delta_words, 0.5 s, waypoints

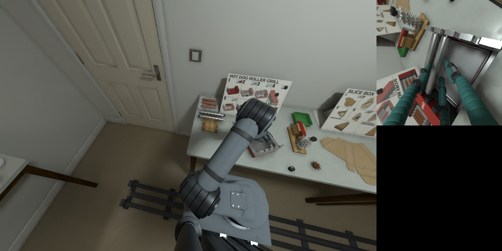R 475 723 387, 64 74 20, -11 35 -93, 44. Base. Camera 1674, 0 84 54, 100 0 0

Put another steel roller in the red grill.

R left 57 up 41 away 11 tipaway 7 cw 11 tipleft 7 B500500500
